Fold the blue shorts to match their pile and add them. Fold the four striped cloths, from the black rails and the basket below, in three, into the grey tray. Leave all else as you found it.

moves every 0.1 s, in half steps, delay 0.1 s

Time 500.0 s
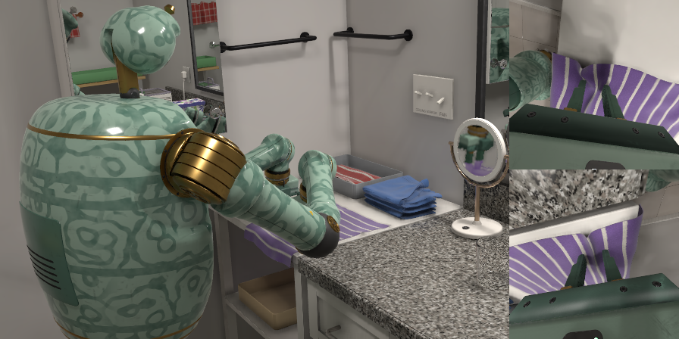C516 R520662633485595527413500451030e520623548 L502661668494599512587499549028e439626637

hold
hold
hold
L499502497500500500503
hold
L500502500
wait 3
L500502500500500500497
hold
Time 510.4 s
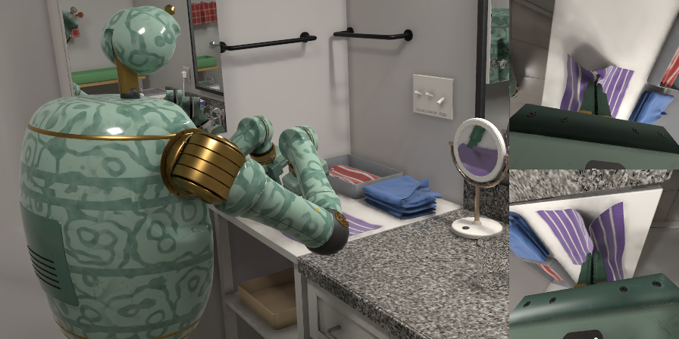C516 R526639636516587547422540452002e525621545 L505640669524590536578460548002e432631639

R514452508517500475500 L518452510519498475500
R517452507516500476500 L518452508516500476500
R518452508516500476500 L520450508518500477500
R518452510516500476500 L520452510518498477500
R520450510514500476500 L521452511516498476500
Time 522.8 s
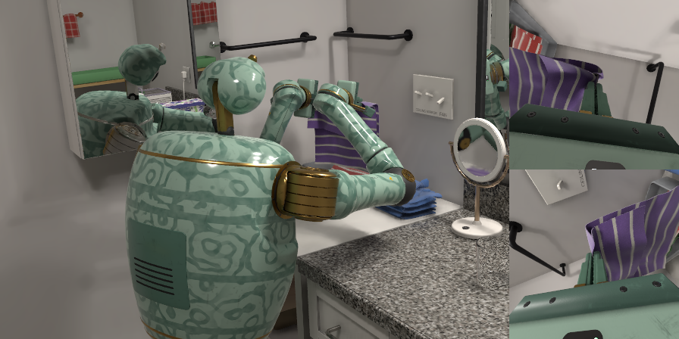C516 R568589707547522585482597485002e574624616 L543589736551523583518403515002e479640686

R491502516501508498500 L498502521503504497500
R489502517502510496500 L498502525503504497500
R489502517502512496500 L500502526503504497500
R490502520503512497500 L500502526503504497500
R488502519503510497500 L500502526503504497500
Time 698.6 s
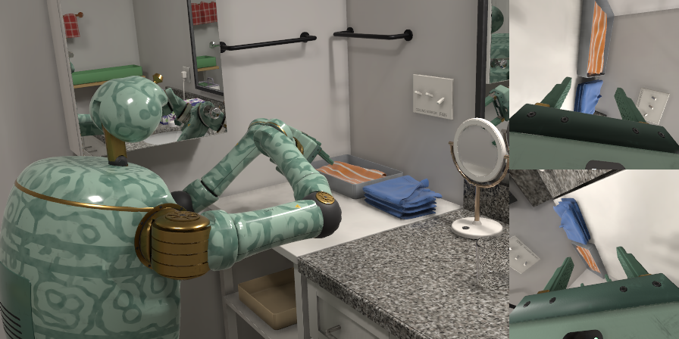C516 R533625647554564554435573478080e522614552 L530623694563549561550415516080e438638645

hold
hold
hold
hold
hold
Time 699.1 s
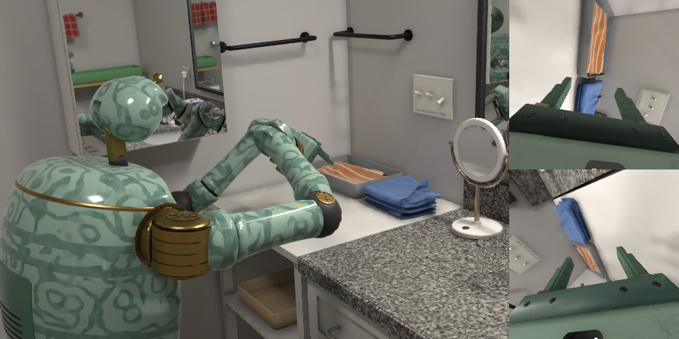C516 R533624647554564554435573478080e522614552 L530623694563549561550415516080e438638645

hold
hold
hold
hold
hold
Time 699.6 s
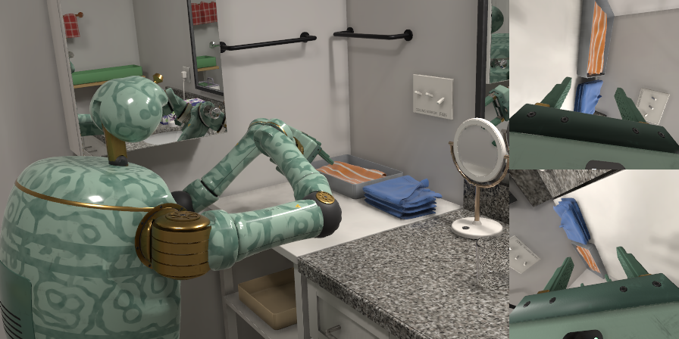C516 R533624647554564554435573478080e522614552 L530623694563549561550415516080e438638645

hold
hold
hold
hold
hold
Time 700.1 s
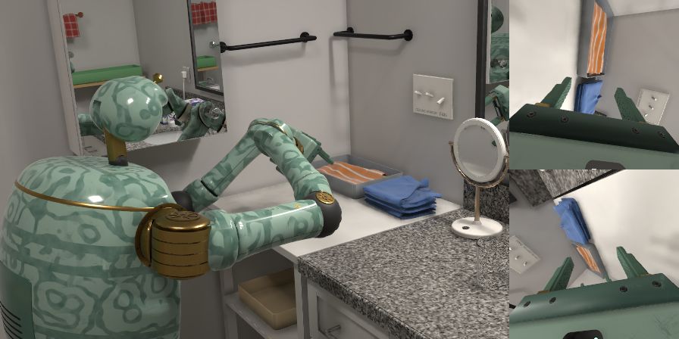C516 R533624647554564554435573478080e522614552 L530623694563549561550415516080e438638645

done
